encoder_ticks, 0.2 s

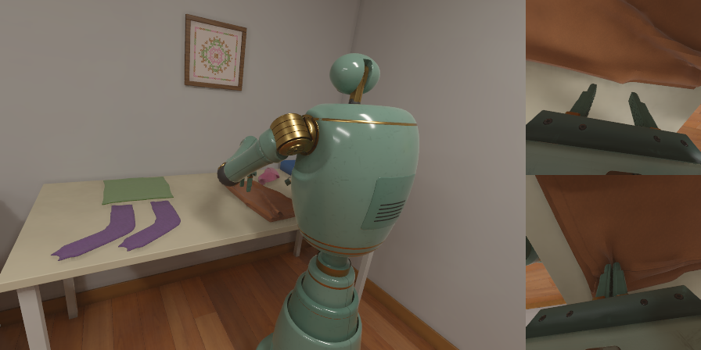R joints 35 25 -58 109 83 -127 15, 361 -103 16, 0 1 -100, 100 4 0, 2. L joints 52 19 -48 86 94 -133 6, 506 135 90, 1 0 -100, -100 -4 -1, 58. Torso joints 359. Base. Camera -575 712 564, 81 -50 -31, -49 -86 11
2444,2329,1384,3288,2995,606,2220,2,2641,2260,1497,3024,3113,540,2113,58,359,0,0,2048

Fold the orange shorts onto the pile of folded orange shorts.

2443,2328,1384,3283,2989,608,2218,0,2641,2259,1497,3022,3112,540,2112,58,359,0,0,2048
